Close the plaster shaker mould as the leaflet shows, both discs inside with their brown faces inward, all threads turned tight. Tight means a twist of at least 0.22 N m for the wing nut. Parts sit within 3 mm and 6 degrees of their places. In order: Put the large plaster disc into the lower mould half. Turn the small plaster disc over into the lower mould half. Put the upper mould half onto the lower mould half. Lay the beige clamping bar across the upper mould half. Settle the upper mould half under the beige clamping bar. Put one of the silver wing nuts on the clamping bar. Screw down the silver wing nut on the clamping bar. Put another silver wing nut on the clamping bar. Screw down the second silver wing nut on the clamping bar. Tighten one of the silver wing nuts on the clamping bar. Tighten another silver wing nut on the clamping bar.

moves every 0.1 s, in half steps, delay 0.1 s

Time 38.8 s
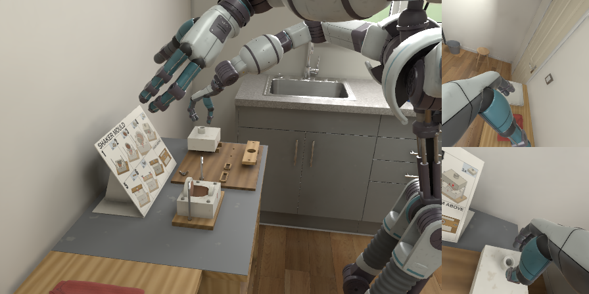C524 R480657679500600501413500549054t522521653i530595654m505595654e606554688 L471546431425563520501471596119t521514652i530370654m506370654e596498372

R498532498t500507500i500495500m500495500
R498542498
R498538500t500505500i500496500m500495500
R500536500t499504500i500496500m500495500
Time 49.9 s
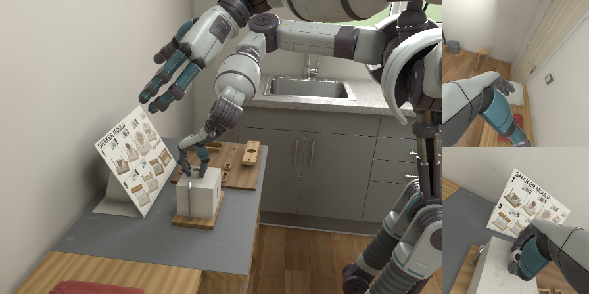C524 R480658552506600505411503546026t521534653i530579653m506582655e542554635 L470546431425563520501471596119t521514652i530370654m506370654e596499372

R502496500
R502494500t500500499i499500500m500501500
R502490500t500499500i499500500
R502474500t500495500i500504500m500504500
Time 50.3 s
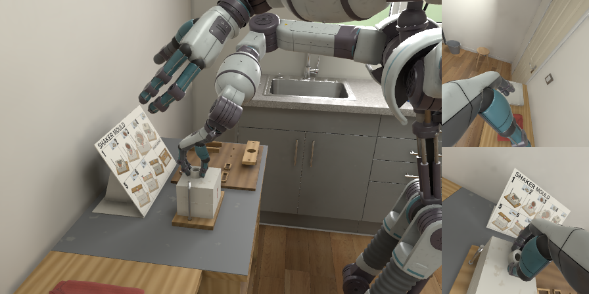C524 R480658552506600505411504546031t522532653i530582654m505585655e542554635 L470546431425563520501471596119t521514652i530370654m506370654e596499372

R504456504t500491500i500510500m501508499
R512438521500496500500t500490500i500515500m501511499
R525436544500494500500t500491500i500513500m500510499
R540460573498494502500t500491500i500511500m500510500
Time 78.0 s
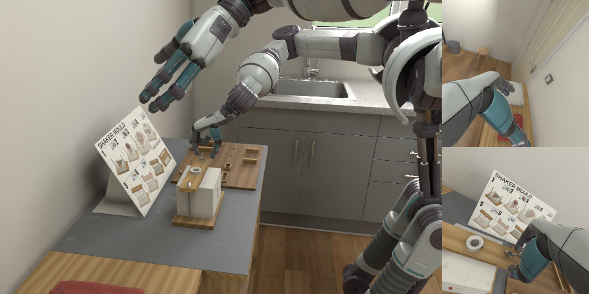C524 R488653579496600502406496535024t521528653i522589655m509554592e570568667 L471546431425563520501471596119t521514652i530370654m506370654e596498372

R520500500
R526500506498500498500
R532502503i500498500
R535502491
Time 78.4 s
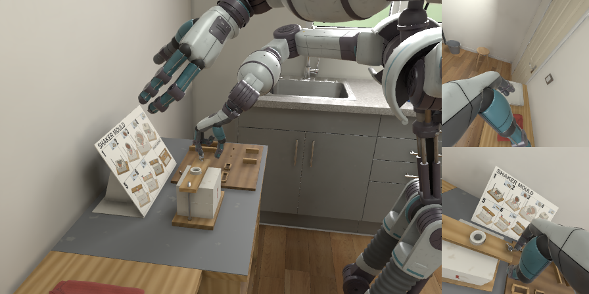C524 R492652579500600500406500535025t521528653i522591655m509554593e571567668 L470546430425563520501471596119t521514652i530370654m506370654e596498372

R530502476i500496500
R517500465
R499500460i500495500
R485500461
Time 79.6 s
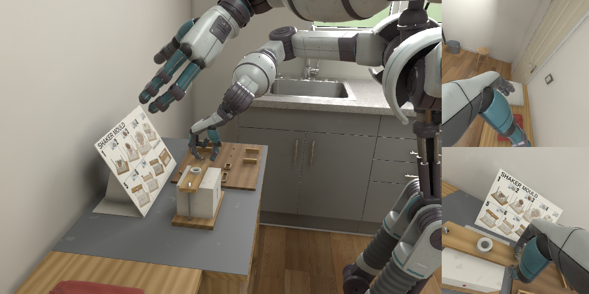C524 R487653574500600500406500535022t521528653i523586654m509555593e566569664 L471546430425563520501471596119t521514652i530370654m506370654e596498372

R528500528i499504500
R537502515
R538500499
R535500483i500497500
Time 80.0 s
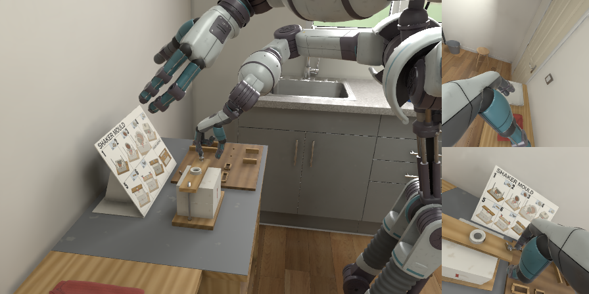C524 R493653579500600500406500535026t521528653i522593655m509555593e572568668 L471546431425563520501471596119t521514652i530370654m506370654e596498372

R526502470i500495500
R513502461i500494500
R495500459i500493499
R481500464i500494499
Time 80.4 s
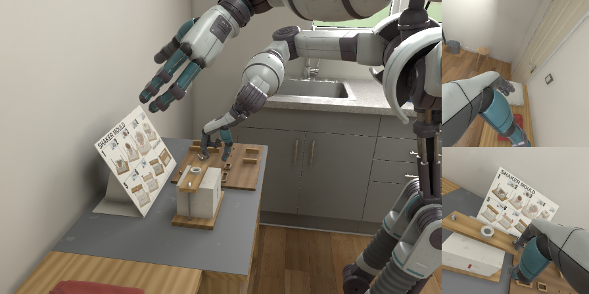C524 R498653573500600500406500535025t521527653i522591655m509554593e570569667 L471546431425563520501471596119t521514652i530370654m506370654e596498373

R470500476i500496499
R463502489i500499500
R462502503i499501500
R467502517i499503501
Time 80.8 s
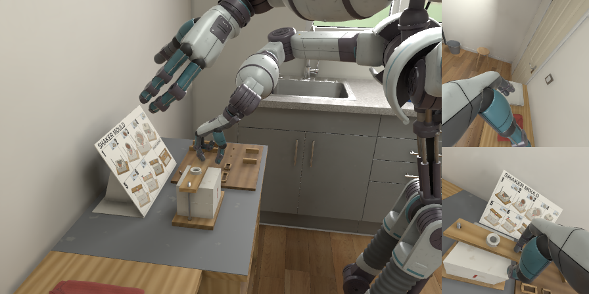C524 R491653569500600500406500535021t521527653i523583654m509554593e565570662 L471546430425563520500471596119t521514652i530370654m506370654e596498373

R477500532i499505501
R489500539i499505501
R505500541i499505500
R519500536i499505500e526490526
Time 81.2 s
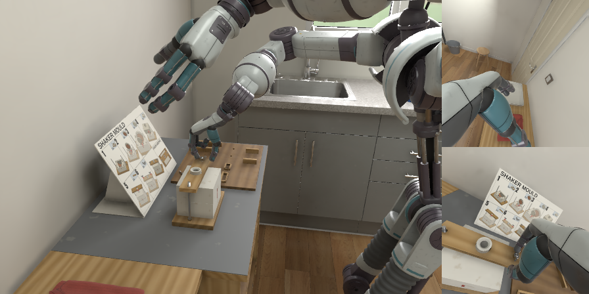C524 R487653575500600500406500535022t521528653i523586655m509555593e567569664 L471546430425563520501471596119t521514652i530370654m506370654e596498372

R532502525
R539500509i499501500
R537500493
R532502478i500497500
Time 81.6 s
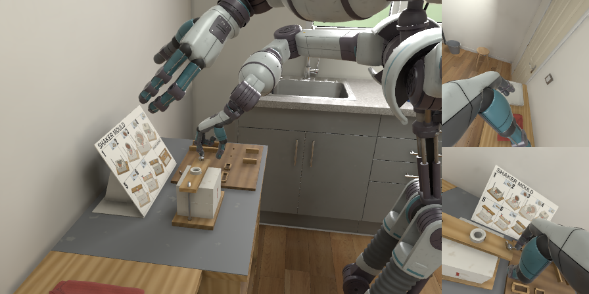C524 R494653579500600500406500535026t521528653i521593655m509555593e572568669 L471546431425563520501471596119t521514652i530370654m506370654e596498372

R523502468i500495500
R509500461i500494500
R491500461i500494499
R477500466i500495499
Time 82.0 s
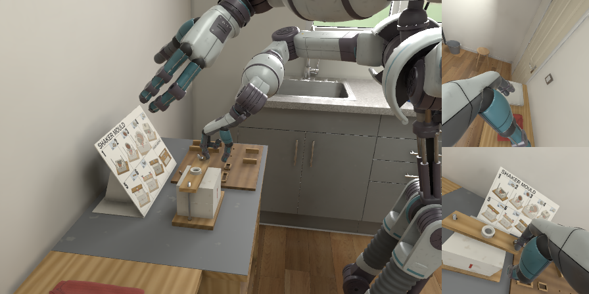C524 R498654572500600500406500535024t521527653i522590655m509555593e570569667 L471546431425563520501471596119t521514652i530370654m506370654e596498373

R466500477
R460500493
R461500509
R468500524i499503500
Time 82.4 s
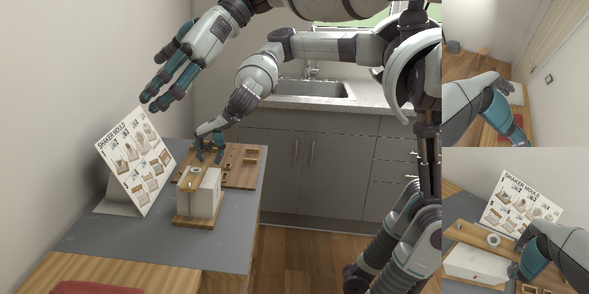C524 R490653569500600500406500535022t521527653i523584654m509555593e564570662 L471546430425563520500471596119t521514652i530370654m506370654e596498372

R481502535i499504501
R495502542i499505501
R511500539i499504501
R524500532i499504500
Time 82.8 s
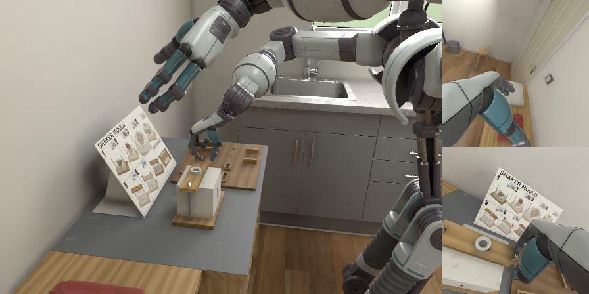C524 R487654576500600500406500535023t521528653i522587655m509555593e567569664 L471546430425563520501471596119t521514652i530370654m506370654e596498372

R535502519
R540502505e515494513
R537500489
R528498474i500497500
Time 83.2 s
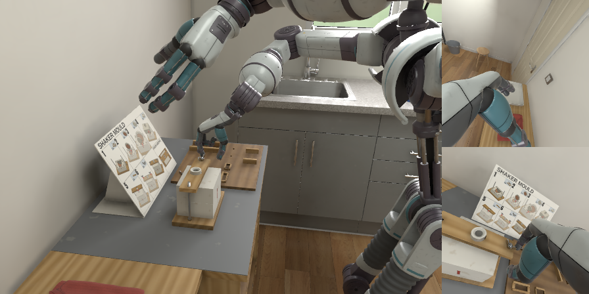C524 R494654579500600500406500535026t521528653i522592655m509555593e572569669 L471546431425563520501471596119t521514652i530370654m506370654e596498372

R517502463i500495499
R503502460
R487500463i500494499
R474500470i500496500
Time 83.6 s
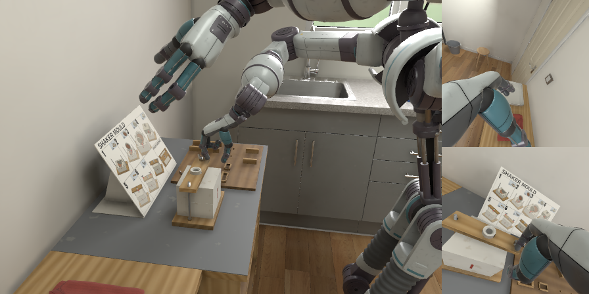C524 R497654572500600500406500535024t521527653i522589654m509555593e569570666 L471546431425563520501471596119t521514652i530370654m506370654e596498372

R463500483i500498500
R460500497
R463500513i499502501
R472502528i499503501
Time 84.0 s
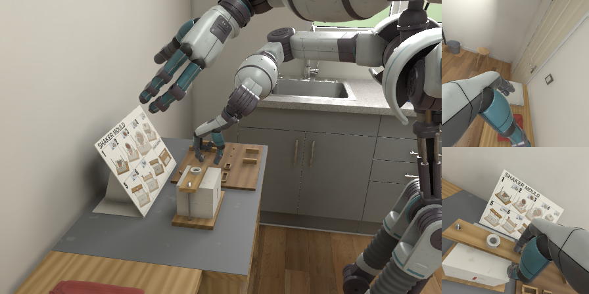C524 R490654569500600500406500535021t521527653i523584654m509555593e564570662 L471546430425563520500471596119t521514652i530370654m506370654e596498372

R485502537i499504501
R499500540i499505500
R515500537i499505500
R528500530i499504500
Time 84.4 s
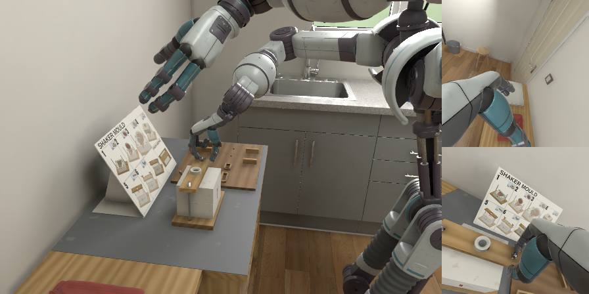C524 R487654576500600500406500535023t521528653i522587655m509555593e567569665 L471546430425563520501471596119t521514652i530370654m506370654e596498372

R533502515i499502500
R530500502
R516500497i500498500
Ri500496500
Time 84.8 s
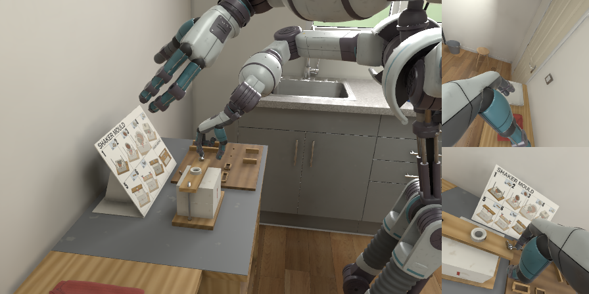C524 R493654579500600500406500535026t521528653i521593655m509555593e572569669 L471546431425563520501471596119t521514652i530370654m506370654e596498372

Ri500495500
Ri500494499
Ri500493499
hold
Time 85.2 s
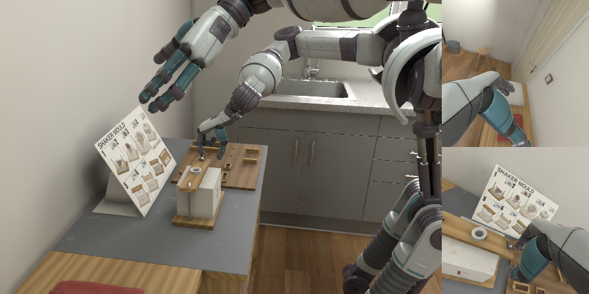C524 R493654579500600500406500535025t521527653i522591655m509555593e572569669 L470546431425563520501471596119t521514652i530370654m506370654e596498372

Ri500494499
Ri500494499
hold
hold
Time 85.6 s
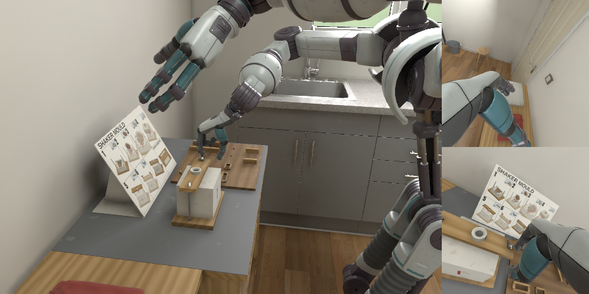C524 R493654579500600500406500535024t521527653i522589655m509555593e572569669 L471546431425563520501471596119t521514652i530370654m506370654e596498372

Ri500495499
R502498498i500497499
R502482498t500503500i500499500
R502462498500502500500t501505499i501494499m500500499
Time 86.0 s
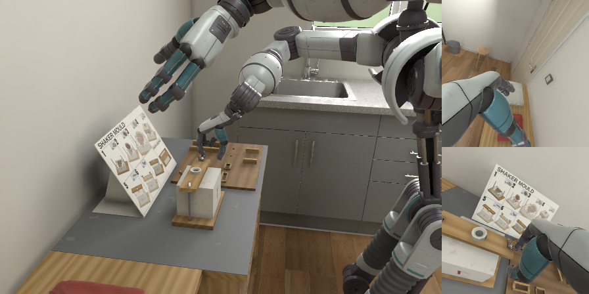C524 R494654579500600500406500535024t521528653i522589654m509555593e572569669 L470546431425563520501471596119t521514652i530370654m506370654e596498372

R498434502500508500500t502517496i503481496m500500496e498462500
R495418508500516500500t503530492i505470491m500499496e496454498
R484434519500528500500t502528491i504473491m500500496
R475472532500542498500t498486504i497516505m500500503
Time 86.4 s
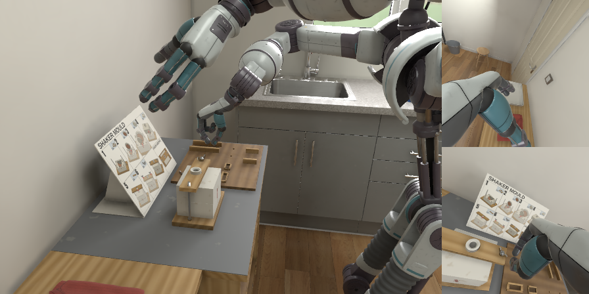C524 R493639580499600500410499543000t523549648i526565649m509554589e572562669 L471545430425563520501471596119t521514652i530370654m506370654e597498372

R467512542500550498500i497520506m500500503
R462538545502552498500
R464554545502552500500m500500502
R466556544502552500500
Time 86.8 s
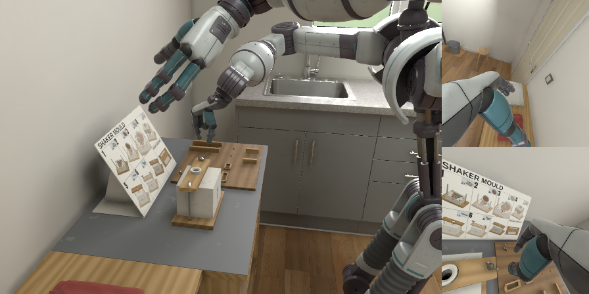C524 R486643589501600500431501573016t521532653i523584655m509554592e568564665 L470546431425563520501471596119t521514652i530370654m506370654e596498373

R466556545502552500500
R466558546502550500500
R466560546502550500500
R466560544502550500500
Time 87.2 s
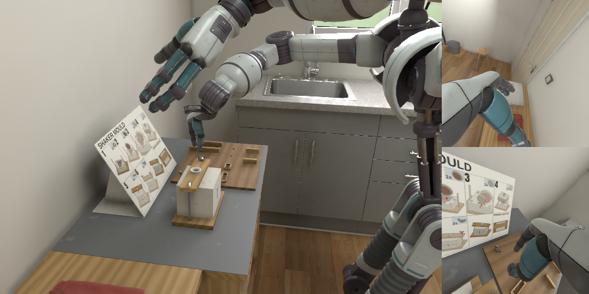C524 R479655599501600499464501593018t521531653i523585655m509554593e562572659 L471546430425563520501471596119t521514652i530370654m506370654e596498373

R466560544502550500500
R468560544502550500500
R471558536502544502500
R478556530502538502500
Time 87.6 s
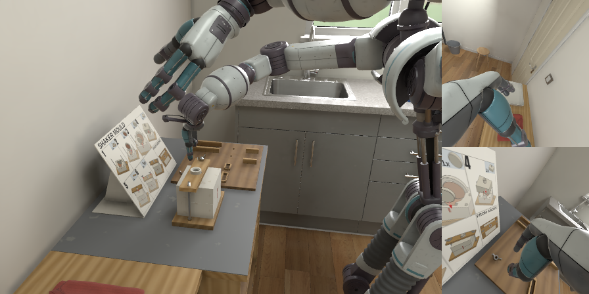C524 R471668608501600500501500600018t521531653i523585655m509554593e557581651 L471546431425563520500471596119t521514652i530370654m506370654e596498373

R488546519502526500500
R495530508500514500500
R498516502
R500508500
